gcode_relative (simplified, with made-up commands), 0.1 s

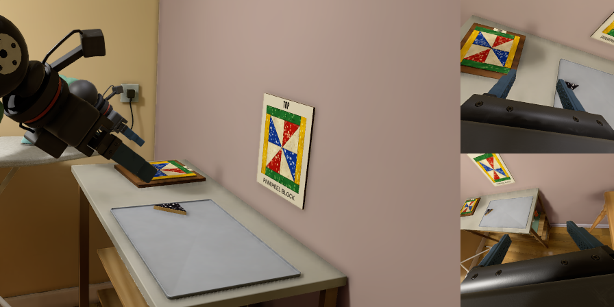R 466 -568 372, 74 32 -60, 31 -94 -12, 110. L 730 292 188, 76 6 -64, 8 -100 0, 80. Base. Camera 311 -1188 540, 44 87 -24, 90 -44 7

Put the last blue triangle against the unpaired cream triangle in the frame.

M2
